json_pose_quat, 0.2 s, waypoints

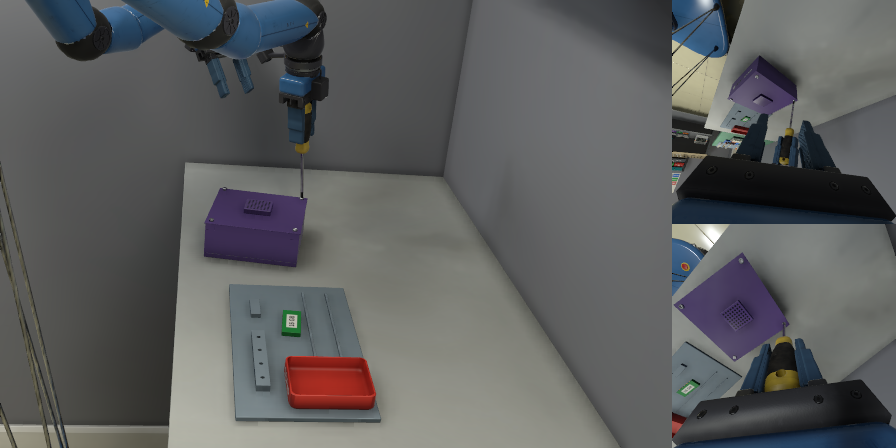R 639 149 215, 13 8 -99, 81 56 16, 32. L 585 331 251, 13 -59 -80, 99 8 11, 44. Base. Camera -184 -1237 735, 51 76 -40, 85 -51 11
{"right": {"position": [0.639, 0.149, 0.215], "rotation": [0.040, 0.465, 0.882, 0.069], "gripper": 0.032}, "left": {"position": [0.585, 0.331, 0.251], "rotation": [0.266, 0.655, 0.684, -0.177], "gripper": 0.044}, "base": [0.000, 0.000, 0.000]}

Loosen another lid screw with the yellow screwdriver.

{"right": {"position": [0.640, 0.149, 0.212], "rotation": [0.056, 0.227, 0.971, 0.057], "gripper": 0.000}, "left": {"position": [0.587, 0.331, 0.250]}}
